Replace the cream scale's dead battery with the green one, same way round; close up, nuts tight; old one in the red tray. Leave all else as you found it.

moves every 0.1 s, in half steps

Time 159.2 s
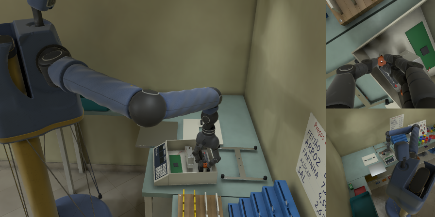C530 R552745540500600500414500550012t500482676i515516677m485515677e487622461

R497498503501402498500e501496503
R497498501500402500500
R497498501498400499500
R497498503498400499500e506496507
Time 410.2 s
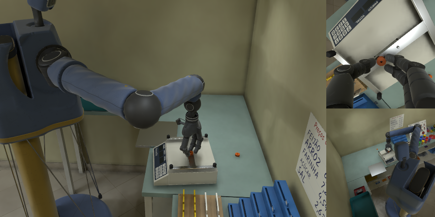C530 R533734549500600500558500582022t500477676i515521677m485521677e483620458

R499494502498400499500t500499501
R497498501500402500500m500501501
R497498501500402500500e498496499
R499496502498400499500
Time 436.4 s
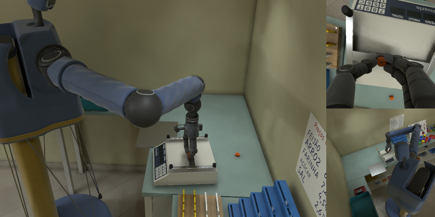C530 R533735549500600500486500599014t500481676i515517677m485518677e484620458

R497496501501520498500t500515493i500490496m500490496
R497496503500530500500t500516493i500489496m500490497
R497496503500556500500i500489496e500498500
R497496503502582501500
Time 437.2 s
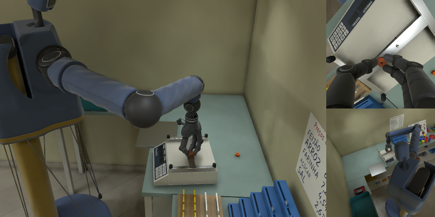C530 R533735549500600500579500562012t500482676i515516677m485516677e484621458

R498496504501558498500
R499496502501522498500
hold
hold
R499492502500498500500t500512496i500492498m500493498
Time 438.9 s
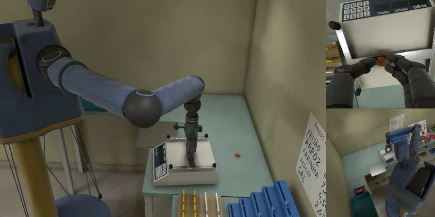C530 R533735549500600500517500599023t500477677i515522678m485522678e484621458

hold
Rt500499500
Rt500505500i500496500m500495500
R497498501500502500500
R497496501500506500500m500495500
R497498501501508498500t500502499i500501500m500499499
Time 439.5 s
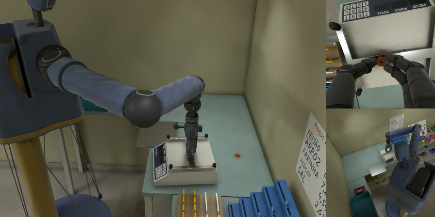C530 R533735549500600500519500598017t500480677i515519678m485518678e484621458

R497498501501508498500t500508497i500496499m500495498
R497498503500512500500t500514494i500491497m500491496e500496500
R497496503500514500500t500516493i500489496m500489496
R497496503500516500500m500489496
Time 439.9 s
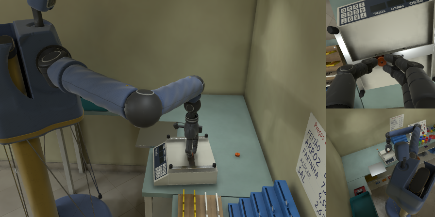C530 R533735549500600500527500596012t500482676i515517677m485516677e484620458

R497496503500522500500t500516493i500490496m500489496
R497496503500534500500
R497496503501544498500
R497496503503548499500
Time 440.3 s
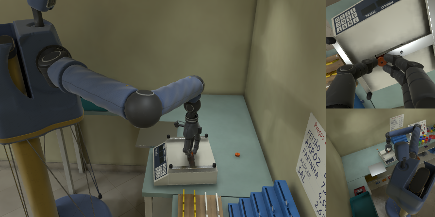C530 R533735549500600500548500588012t500482676i515516677m485516677e484621458

R498496504502542501500
R498496504500524500500
hold
hold
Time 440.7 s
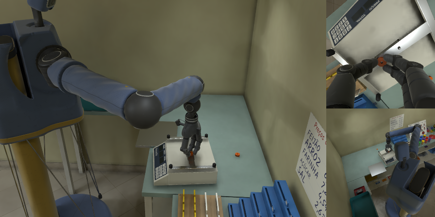C530 R533735549500600500563500577012t500482676i515516676m485517677e484621458

R498496504500540500500e499496497
R498496504502576501500
R498496504501564498500
R498496504501530498500
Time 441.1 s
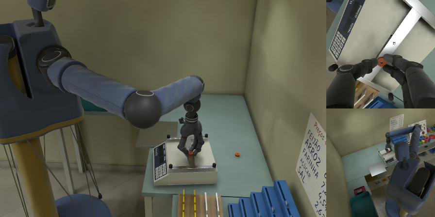C530 R533735549500600500586500551012t500482676i515516676m485517677e484621458

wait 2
Rt500513495i500493498m500489496
Rt500506498i500497499m500495499
Rt500499500i500501500m500501500
R499496502t500498500i500502500m500502500
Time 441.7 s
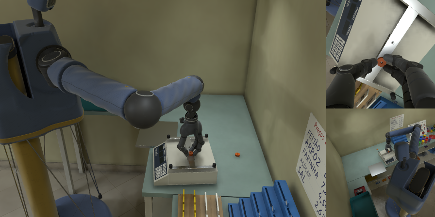C530 R533735550500600500588500548015t500480676i515516677m485518678e484621458

Rt500498500i500504500m500503500
Rt500497500i500505500m500504500
Rt500496500i500506501m500505500
Rt500495500i500505501
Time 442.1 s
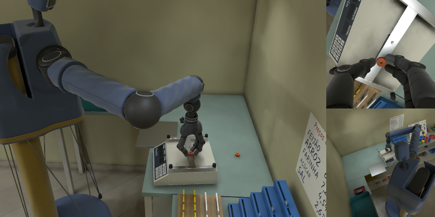C530 R533735550500600500588500547024t500476676i515522677m485523678e484621458

R497496501t500497500
hold
Ri500501500
hold
R497494501
R497478501500494500500
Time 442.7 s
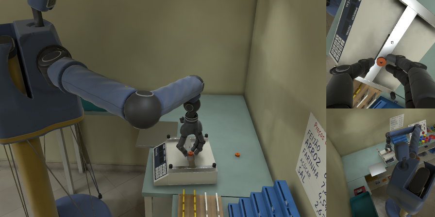C530 R533734549500600500588500548028t500474676i515524678m485524678e483621458

R499458502500486500500
R518452510500464500500i500501500e510482513
R541458520498440499500e526476526
R565472531498422499500e541476542
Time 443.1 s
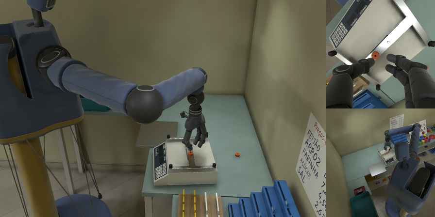C530 R539726552501600500568499573028t500474676i515525678m485524678e485618460

R577488534497412501500e549478552
R582496536498410499500
R582496536498408499500
R581496535499410497500
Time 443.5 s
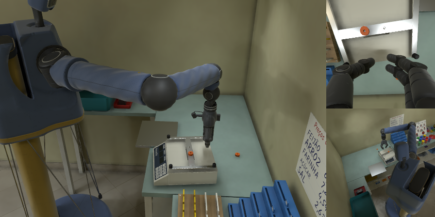C530 R557726560499600500508500600028t500474676i515525678m485524678e496613473

R580496537501412498500e546482564
R579500534501412498500e545474568
R581510535499412497500e546474575
R582522536499410497500e549486583
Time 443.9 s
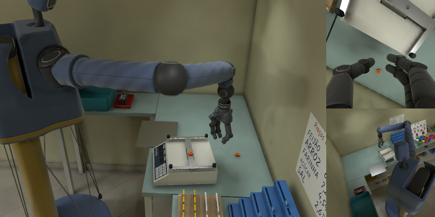C530 R575728568499600500447500584028t500474676i515525678m485524678e506608488

R584538537499408497500e549500587
R582554536499410497500e548508591
R575558533500418496500e544526585
R568554530500424496500e538544573
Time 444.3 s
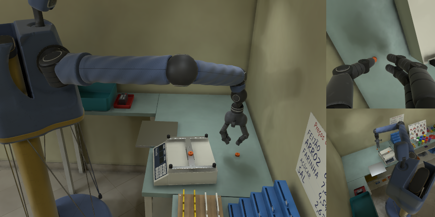C530 R592739575499600500407499537028t500474676i515525678m485524678e515609507

R553550523501436498500e531556559
R544544519501446498500
R527538512500458496500
R512534507500470496500
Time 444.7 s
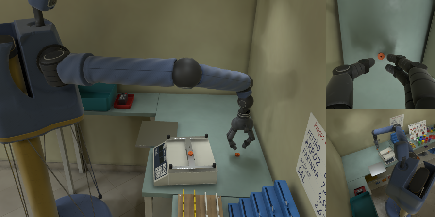C530 R601749579500600500400500500028t500474676i515525678m485524678e520616518

R499522502501484498500
hold
hold
hold
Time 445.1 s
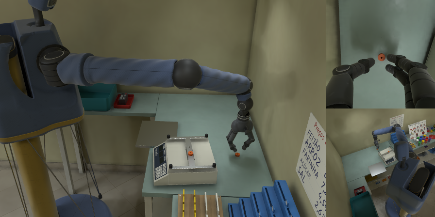C530 R601751579500600500400500496028t500474676i515525678m485524678e521618519

hold
R497512503
R495530502
R496538500
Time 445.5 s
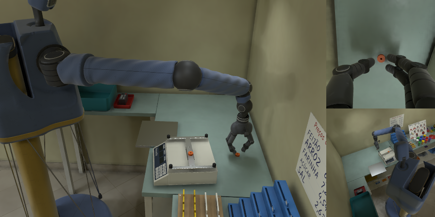C530 R601755579500600500400500496028t500474676i515525678m485524678e521620520

R497532501
R497524501
R497516501
hold
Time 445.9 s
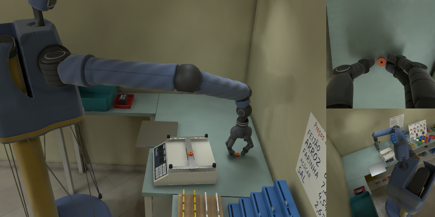C530 R601761579500600500400500496028t500474676i515525678m485524678e522623521

hold
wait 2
Rt500504500i500497500m500497500
Ri500496500m500496500
Rt500504500
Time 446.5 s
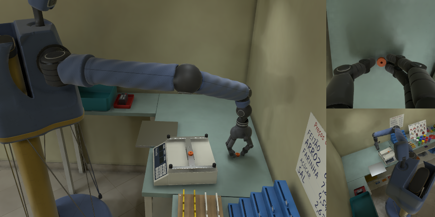C530 R601761579500600500400500496024t500476676i515523678m485522678e522623521

Rt500504500i500496500m500496500
Rt500504500i500496500m500496500
Ri500496500
Rt500502499i500499500m500498500
